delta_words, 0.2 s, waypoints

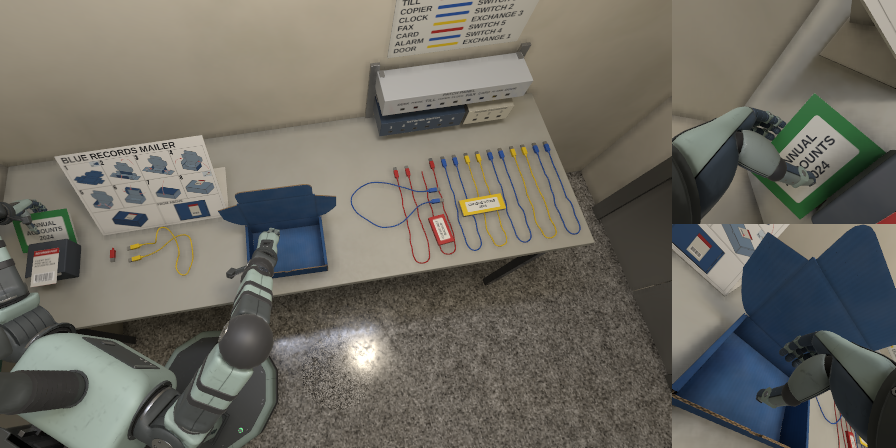R -200 1096 336, 0 100 7, 2 -7 100, 55, tips 13 6 105, 18 73 106, 3 74 105, -10 74 102. L -942 1143 446, 4 98 -21, 17 -21 -96, 72, tips 13 2 105, 18 -82 105, 3 -82 105, -11 -81 102. Base. Camera 2084, 0 94 35, 100 0 0

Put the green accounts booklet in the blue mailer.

R right 0 tipaway 0 close 1t500500500i500500500m500499500r500501500 L right 2 up 11 near 14 tipnear 1 ccw 1 close 15t500500500i500507501m500507500r500501500 B500501500
